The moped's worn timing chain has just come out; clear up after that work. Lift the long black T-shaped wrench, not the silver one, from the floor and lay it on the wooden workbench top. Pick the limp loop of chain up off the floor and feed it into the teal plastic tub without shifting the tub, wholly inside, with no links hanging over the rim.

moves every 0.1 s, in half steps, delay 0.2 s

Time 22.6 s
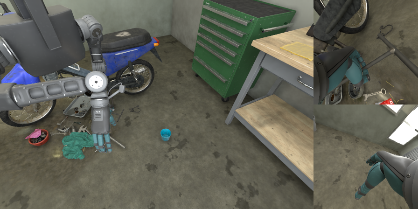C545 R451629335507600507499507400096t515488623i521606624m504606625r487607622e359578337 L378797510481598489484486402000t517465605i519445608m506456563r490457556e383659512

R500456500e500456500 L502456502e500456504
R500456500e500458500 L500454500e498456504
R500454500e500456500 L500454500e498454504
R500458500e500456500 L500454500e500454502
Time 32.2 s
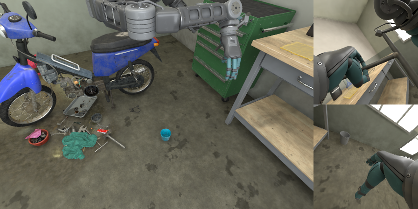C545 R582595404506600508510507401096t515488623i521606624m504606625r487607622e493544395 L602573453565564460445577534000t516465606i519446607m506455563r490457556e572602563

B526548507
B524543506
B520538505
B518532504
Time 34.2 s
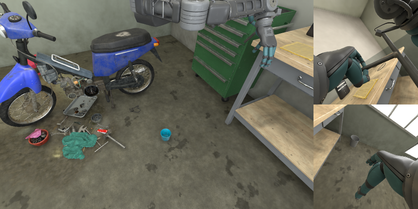C545 R622595424506599508514508401096t515488623i521606624m504606625r487607622e531544412 L643574476564567463443574535000t517466606i519446607m506455563r490457556e606599586

L595516555527514527500e533434560
L597516555529514527500e530434551
L597516555529514527500
L599514555529514527500
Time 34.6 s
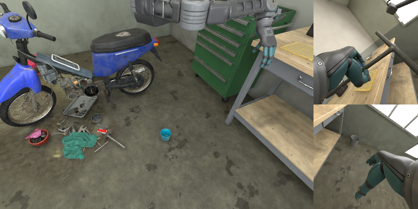C545 R623595425506599508514507401096t515488623i521606624m504606625r487607622e531544412 L661578486548583471435556551000t519466606i519446607m506455563r490457556e612588597

L599516555527516529500
L598516553527516529500
L594522551527514527500
L590528546529514527500
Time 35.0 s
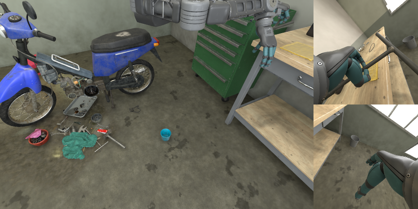C545 R623595425506600508514507401096t515488623i521606624m504606625r487607622e531544412 L680582498529594484433532567000t519465606i519446607m506455563r490457556e617577599

L580540542529514527500
L570548535529514527500
L563560529529514527500
L555566525527514525500
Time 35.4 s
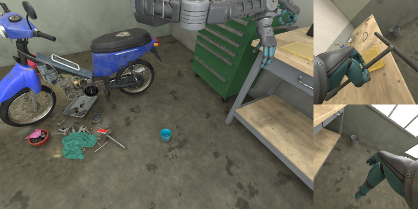C545 R623595425506600508514507401096t515488623i521606624m504606625r487607622e531544412 L696589508509600501436505577000t519465606i519446608m506455563r490457556e622572588

L539572518521512519500t501482489
L525572513513508513500
L512566507
L506552502
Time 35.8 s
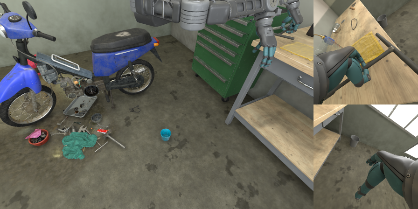C545 R623594424506600508514507401096t515488623i521606624m504606625r487607622e531544412 L705603513494598517445482582000t518465606i519446608m506455563r490457556e625568575

L502528500
hold
hold
hold
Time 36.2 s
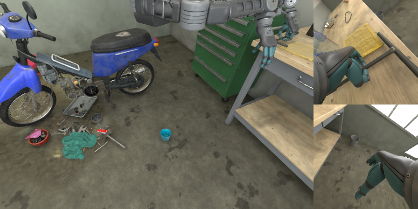C545 R622595425506600508514507401096t515488623i521606624m504606625r487607622e531544412 L706612513492598519446480582000t517465606i519446608m506455563r490457556e624570574

hold
L500498500500502498500
L500502500500506498500
L498506500498510498500
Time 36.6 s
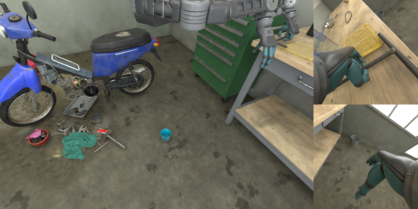C545 R623595425506600508514507401096t515488623i521606624m504606625r487607622e531544412 L706612513493598519446480582000t517465606i519446608m506455563r490457556e624570574

L498508500496512498500
L498508500496512498500
L500506500498510498500
L500506498498508498500
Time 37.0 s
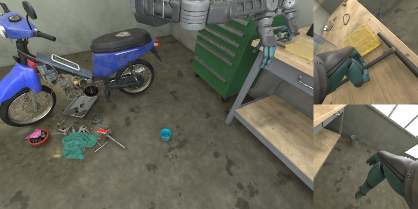C545 R623595425506600508514507401096t515488623i521606624m504606625r487607622e531544412 L705614513495598518451482585000t517465606i519446608m506455563r490457556e624571575

L500508498
L500510500
L500510500
L500512500
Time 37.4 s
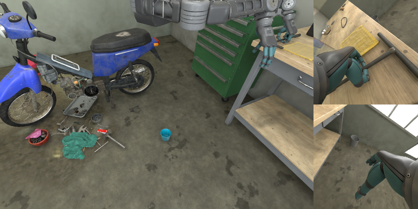C545 R623595425506600508514507401096t515488623i521606624m504606625r487607622e531544412 L705616513497599517455484588000t517465606i519446608m506455563r490457556e623572575

L500496500
hold
hold
hold
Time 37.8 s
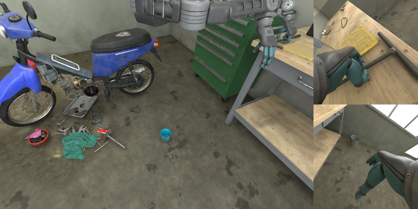C545 R623595425506599508514507401096t515488623i521606624m504606625r487607622e531544412 L705616513497599516455484588000t517465606i519446608m506455563r490457556e623572575

hold
hold
L500500500t501490494i502510494
Lt500499500i500501500
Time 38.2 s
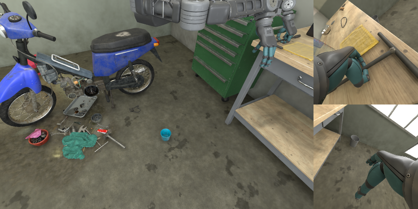C545 R623595425506600508514507401096t515488623i521606624m504606625r487607622e531544412 L705616513497599517455484588000t517465606i519446608m506455563r490457556e623572575

Lt500502500i500499500
Lt500504501i499497500
Lt500507499i498491499m500501502r500501502
Lt500507499i498489499m500501505r500501505
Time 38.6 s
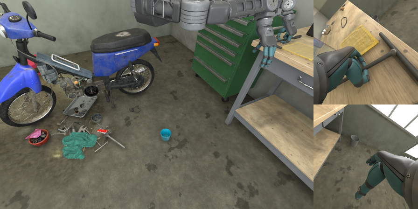C545 R623595425506599508514507401096t515488623i521606624m504606625r487607622e531544412 L705616513497599517455484588003t517467607i519444608m506455563r490457556e623573575

Lt500503499i498491499m500500506r500502506
Lt500498500i499494500m500500506r500502506
Lm500500505r500501505
Li499498501m500501504
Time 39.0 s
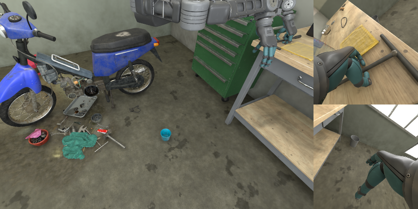C545 R623595425506599508514507401096t515488623i521606624m504606625r487607622e531544412 L705616513497599517455484588014t517474606i517434607m506455568r490459562e623572575

Li499500501m500501503
Lr500500501
L500492500i500501501
L500474502i500502501
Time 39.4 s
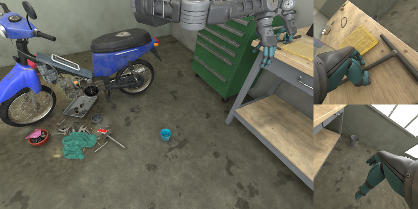C545 R623594425506599508514507401096t515488623i521606624m504606625r487607622e531544412 L705616513497599517455484588012t517471606i517432607m506457574r490460566e623572575

L498450500
L492428496496500500500i500502500
L473420489490496496500
L443430479482490491500
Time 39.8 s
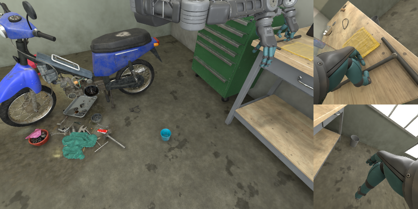C545 R623594425506599508514507401096t515488623i521606624m504606625r487607622e531544412 L705607513497599516455485588011t517471606i517434608m506457574r490460566e624570576

L417446472477486489500
L404456465471486487500
L402462463469484484500
L404468465467484484500
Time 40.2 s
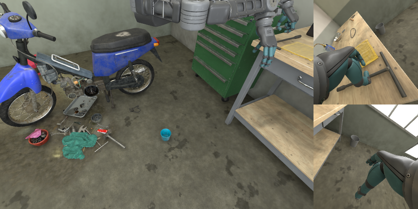C545 R623595425506599508514507401096t515488623i521606624m504606625r487607622e531544412 L691595507505600501447501585010t517471606i517435608m506457574r490460566e620576590

L411474470467486484500
L423482474469488482500e465520558
L437492479469488480500e465520552
L449502484469486478500
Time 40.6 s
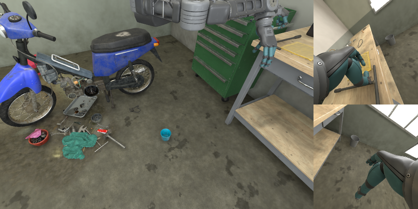C545 R623594425506599508514507401096t515488623i521606624m504606625r487607622e531544412 L674589500518597481440526576010t517471606i517435608m506457574r490460566e613581604

L458510490471488477500
L466514494473488475500
L472516495473490477500
L478514495477490479500
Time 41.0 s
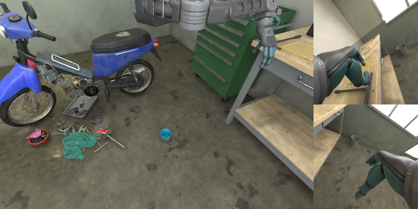C545 R623594425506599508514507401096t515488623i521606624m504606625r487607622e531544412 L666590497535587465441550563010t517471606i517435608m506457574r490460566e605588612

L484512497483492483500
L492506500
hold
hold
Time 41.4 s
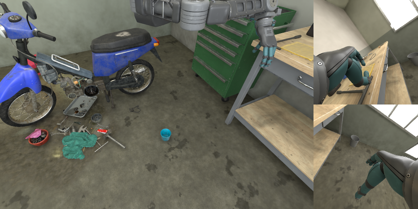C545 R622595425506600508514507401096t515488623i521606624m504606625r487607622e531544412 L662592496546577456444564553010t517471606i517435608m506457574r490460566e597597612

L502500500500500500500
hold
B498497504
B494489513
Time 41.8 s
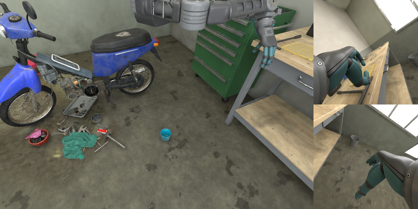C545 R623595425506600508514507401096t515488623i521606624m504606625r487607622e531544412 L663592496547577456444564553010t517471606i517435608m506457574r490460566e597597612

B488479525
B481469537
B475461547
B470454556
